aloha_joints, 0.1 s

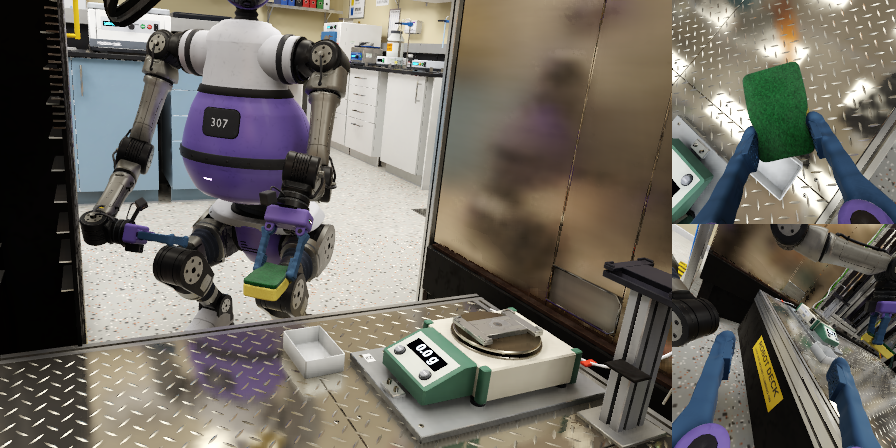R joints 19 7 -31 54 -76 84 -131, 385 17 126, -30 95 -7, 89 30 35, 100. L joints 21 6 17 89 7 -76 -13, 596 402 202, 57 5 -82, 8 -100 0, 49. Torso joints 21. Camera 1473 845 598, -90 -33 -29, -37 93 7
[0.363, 0.096, 0.293, 1.558, 0.117, -1.334, -0.221, 0.49, 0.339, 0.114, -0.544, 0.950, -1.320, 1.468, -2.292, 1.00, 0.021]

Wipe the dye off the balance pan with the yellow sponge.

[0.324, 0.142, 0.362, 1.589, 0.132, -1.334, -0.205, 0.47, 0.339, 0.113, -0.544, 0.949, -1.320, 1.468, -2.293, 1.00, 0.021]
